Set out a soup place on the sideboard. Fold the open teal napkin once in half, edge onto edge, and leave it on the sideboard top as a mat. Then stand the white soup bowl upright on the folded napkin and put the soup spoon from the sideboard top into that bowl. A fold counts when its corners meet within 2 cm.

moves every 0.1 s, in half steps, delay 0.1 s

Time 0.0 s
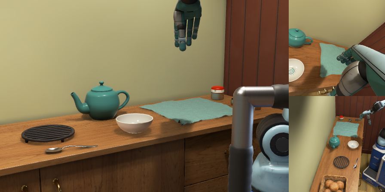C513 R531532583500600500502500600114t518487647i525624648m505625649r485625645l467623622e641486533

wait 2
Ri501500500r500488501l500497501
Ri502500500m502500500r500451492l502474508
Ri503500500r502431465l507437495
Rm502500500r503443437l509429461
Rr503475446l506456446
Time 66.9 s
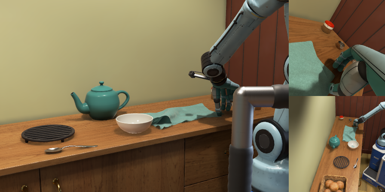C513 R580605645509599513556485582044t517525648i528587649m507587649r488548579l474546571e605485537

R519506513
R520506514
R520506514
R520506514t500501501
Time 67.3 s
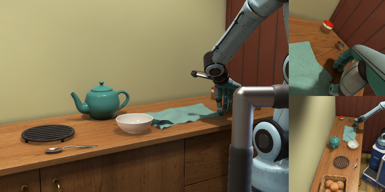C513 R583605647508599512556485582046t518523648i528587649m507587649r488548579l474546571e605485537

R520506514
R520506514
R520506514
R519506513
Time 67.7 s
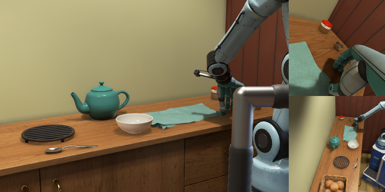C513 R586605649508599512556486582046t518523648i528587649m507587649r488548579l474546571e604485538

R513506510t500502500
hold
hold
hold
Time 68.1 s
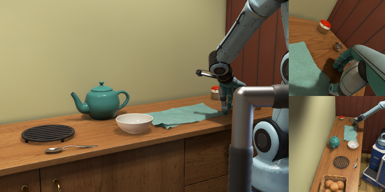C513 R588605651508599512556485582045t518524648i528587649m507587649r488548579l474546571e604485538

R510506505t499502499
R518506511
R523504517
R524502519
R524502519
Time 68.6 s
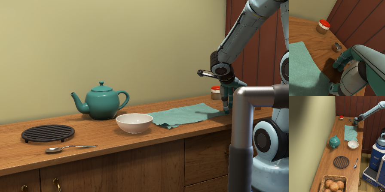C513 R590605652508599512556485582044t518526647i528587649m507587649r488548579l474546571e604485539

R523500517t500499500
hold
R508500506t500499501
hold
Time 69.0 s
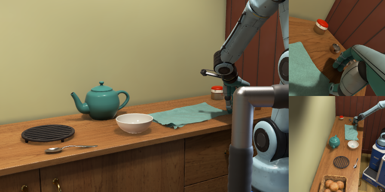C513 R594605655509599512556485582044t518525647i528587649m507587649r488548579l474546571e603485540

hold
hold
R532502510
R560502517
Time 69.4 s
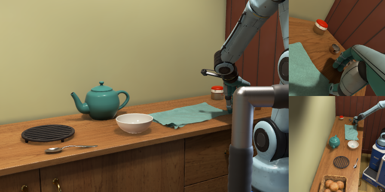C513 R594605656509599512556485582045t518524648i528587649m507587649r488548579l474546571e603485540

R564502519
R547502512
R525502508
hold
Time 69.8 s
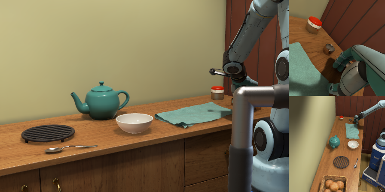C513 R603605658508599512556485582045t518524648i528587649m507587649r488548579l474546571e603485540

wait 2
Rt500500499
hold
R501502502
R500502506
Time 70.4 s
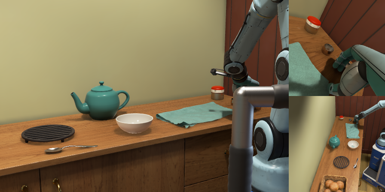C513 R604605659509599512556485582045t518524648i528587649m507587649r488548579l474546571e603486541

R498502510
R495502512
R495500512t500499501
R496500514
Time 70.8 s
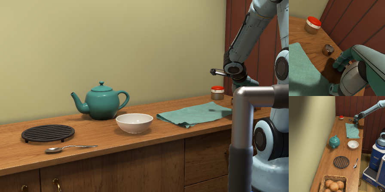C513 R604605660509599512556485582045t517524647i528587649m507587649r488548579l474546571e603486542

R496502511
R498502507
R500496503
R500486500t502500500
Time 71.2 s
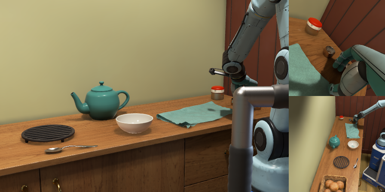C513 R603605662509599512555485582046t517524648i528587649m507587649r488548579l474546571e602486544

R500476500t502501500
R497468500t501501500
R494462500t500501500
R490456495
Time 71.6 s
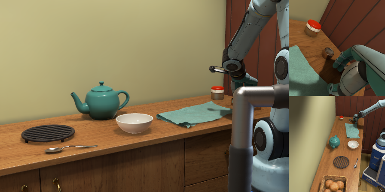C513 R603602662509599513556485582045t518524648i528587649m507587649r488548579l474546571e603485542

R488456495
R488460495
R490472495
hold
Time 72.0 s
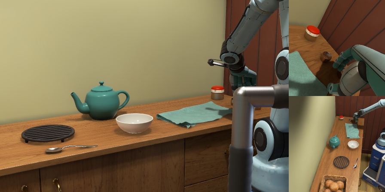C513 R601595661509599513556484582045t518524648i528587649m507587649r488548579l474546571e604484537

hold
hold
R485496489498494501500
R469492476498486501500
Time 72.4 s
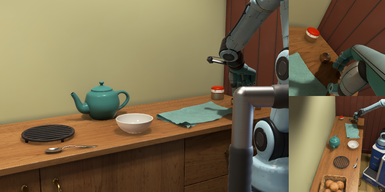C513 R600593661509599513556484582045t518524648i528587649m507587649r488548579l474546571e604484536

R445488457496476501500
R428486440496470501500
R413488429493464501500
R408490423493462501500
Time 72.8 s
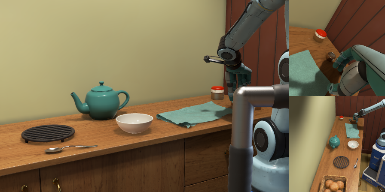C513 R593591655507599512546486588045t518524648i528587649m507587649r488548579l474546571e607483530

R407496425493460501500
R407502425491458502500
R404508422490456503500
R400510420490454503500
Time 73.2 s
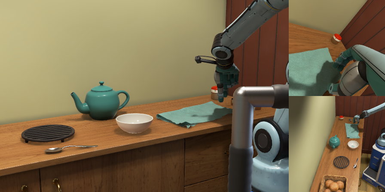C513 R577590642505599510525489596045t518524648i528587649m507587649r488548579l474546571e613484520

R396512415490454503500
R393512415491454502500e538496499
R393512415490454503500
R394512417490456503500
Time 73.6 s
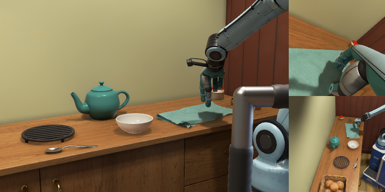C513 R559592628503600506499494600045t518524648i528587649m507587649r488548579l474546571e620485517

R401512421490458503500
R409510428491462502500
R429508442494468502500
R448506458494476502500
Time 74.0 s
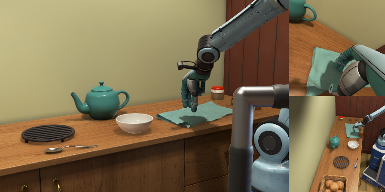C513 R542593614501600502474498597045t518524648i528587649m507587649r488548579l474546571e624484521

R471504475
hold
hold
hold
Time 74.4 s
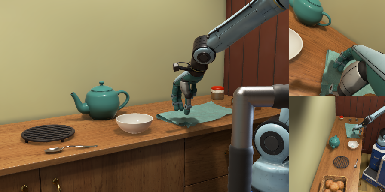C513 R536594609501600500465500594045t518524648i528587649m507587649r488548579l474546571e625484523

hold
R503502500500506500500t500497500i500503500m500503500
R506502500500514500500t500493500i500507500m500507500
R508502501500524500500t500490500i500510500m500509500
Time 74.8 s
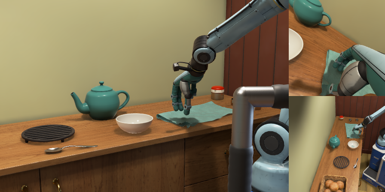C513 R536594609500600500465500594046t518524648i528588649m507588649r488548579l474546571e625484523

R513502500500532500500t500489500i500510500m500510500
R516502500500538500500t500489500i500510500m500511500
R518502500500542500500t500490500i500510500m500510500
R518504500500544500500t500493500
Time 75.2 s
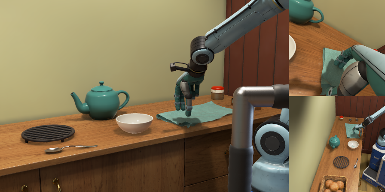C513 R538595609500600500482500598071t518511648i528600649m507601650r488548579l474546571e625484525

R518504500502546499500
R518504500502546499500
R518504500500546497500
R518504500499544498500
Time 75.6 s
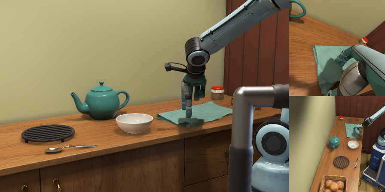C513 R541595609500600500508500600085t518504648i528607649m507607649r488548579l474546571e623484528

R517504499499544498500
R517504499500544500500
R518504500500546500500
R518504500499546498500
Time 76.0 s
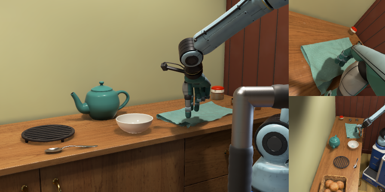C513 R544596609500600500534500594085t518504648i528607649m507607649r488548579l474546571e619483531

R518504500499546498500
R518504500500544497500
R518504500502544499500
R516502500500542500500
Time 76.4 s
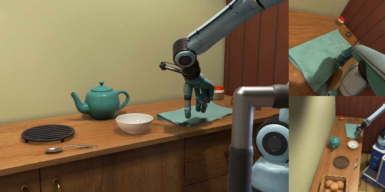C513 R547597609500600500559500581085t518504648i528607649m507607649r488548579l474546571e613483534

R516502500500538500500
R513502500499530498500
R510502499499520498500
R504502499499512498500
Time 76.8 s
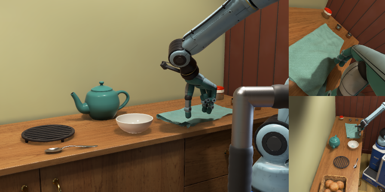C513 R550597609500600500576500566085t518504648i528607649m507607649r488548579l474546571e609482537

hold
hold
hold
R501516502500498500500
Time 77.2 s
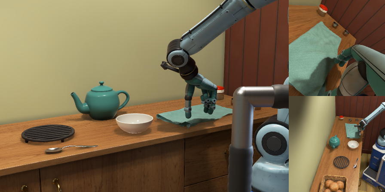C513 R551597608500600500579500561085t518504648i528607649m507607649r488548579l474546571e607482538

R500532503500496500500
R500542503500494500500
R498538501
R500532500
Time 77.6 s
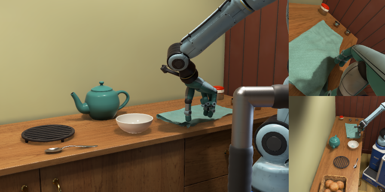C513 R551601609500600500578500563085t518504648i528607649m507607649r488548579l474546571e605483539

R500524500
R500516500
hold
Rm500501500
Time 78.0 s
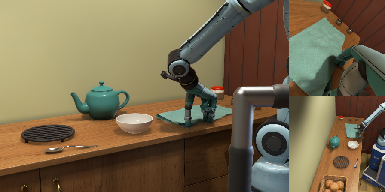C513 R550606609500600500577500564085t518504648i528607649m507607649r488548579l474546571e603483540

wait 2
R502502499500502500500t500496500i500504500m500505500
R502502499500504500500t500494500i500505500m500507500
R504502499500506500500t500494500m500507500
R504502499500508500500t500496499m500505500
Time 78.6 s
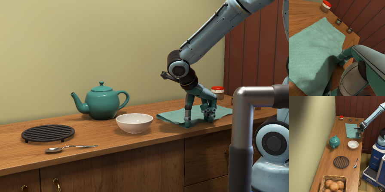C513 R551606609501600500578500563094t518500648i528611649m507611649r488548579l474546571e603483540

R506500498500510500500
R506500498500510500500
R506500498500510500500t500501500
R506500498500510500500t500502501
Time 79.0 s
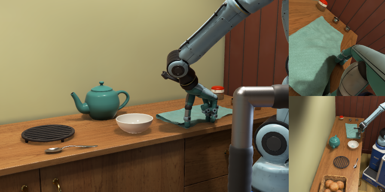C513 R552606608501600500581499558098t518497647i528612649m508615649r488548579l474546571e602483541

R504500499500508500500m500499500
R504500499498508501500
Rm500498500
Rt500503500i500498500r500500499
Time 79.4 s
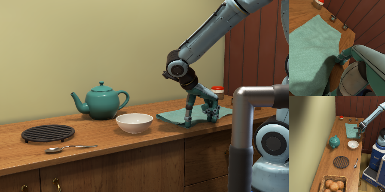C513 R552606608500600500584500554097t518498648i528612649m508614649r488548579l474546571e602483541

Rt500507501i500496501m500497501r500501497l501500498
Rt500510501i499494501m500495501r500500496l501501497
Rt500506500i500496500m500496500r500500496
Rt500502500i500499500r500500497l501500497
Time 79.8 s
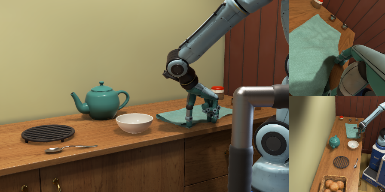C513 R552606608500600500584500554084t518507649i528606650m508611649r488548575l475547568e602483541

Ri500499500m500498500r500500497l500500497
Rt500501500i500498500m500498500r500501497
R500492500t501511500i500493500m500493500l500501498
R500474500t501523499i499488500m500488499
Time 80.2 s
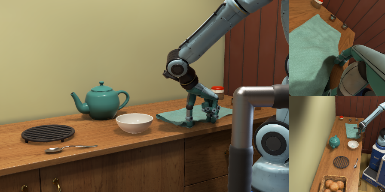C513 R552606608500600500584500554078t518509649i528604650m508607649r488548571l475548565e602483541

R491460502t502532496i499483499m500483498r500501498l500501498
R480454507500498500500t502530493i499481497m500481497r500501497l500501497
R463464516t502525492i499480496m499480496
R450476522500496500500t498488503i501502501m500504502r500499509l501498508
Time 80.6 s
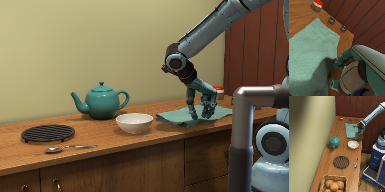C513 R550600609500600500584500554024t520543644i527583648m507587647r489549569l474549562e604483540

R441490527500496500500i501505502m500507503
R437496528500494500500m501504503
R449498523m500496501l500500502
R469498513m500495500
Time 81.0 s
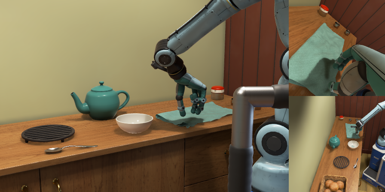C513 R541598613500600499583500556041t518528648i528585649m508589649r489548578l475547571e597483544

hold
hold
hold
R499500498500494500500t500497500i500502500m500503500
R497500500500486500500t500493500i500506500m500506500
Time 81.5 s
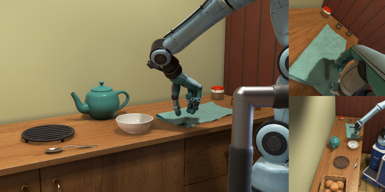C513 R538598614500600500582500557040t518527648i528585649m507585649r489548578l475547571e594483546

R493500498500476500500t500490500i500509500m500509500
R492502499500468500500t500489500i500510500m500510500
R487502498500462500500t500489500i500511500m500511500
R487502498500458500500t500489500i500511500m500511500
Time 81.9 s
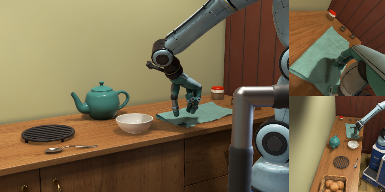C513 R537598614500600499575500566059t517517648i528594649m507594649r489548578l475547571e596483544

R486500499500456500500t500491500i500509500m500509500
R487502498500456500500
R486502499501456502500
R487500498500456503500
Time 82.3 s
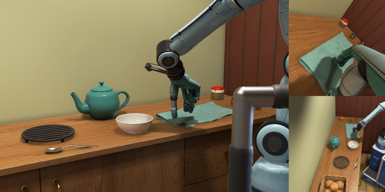C513 R535598614501600499556500583083t517505648i528606649m508606649r489548578l475547571e601483542

R487500498500454503500
R486500499501454502500
R487502498500454500500
R486502499500456500500
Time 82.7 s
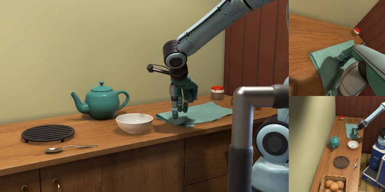C513 R532598614500600499532500595084t517505648i528606649m508607649r489548578l475547571e606483538

R487500498500456500500
R486500499501456502500
R487500498500456503500
R486500499500456503500
